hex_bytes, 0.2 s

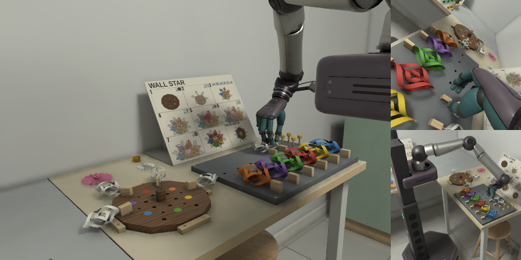R 249 283 998, 0 100 0, -76 0 -65, 24, tips 15 27 125, 24 66 125, 6 67 125, -10 41 65, -22 39 59. Base. Camera 339, -1 24 97, 100 3 0

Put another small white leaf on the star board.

8007F58AB7F07EB800D0E80284B8007FB7C37FE8007B77FF800800800800800800800800800
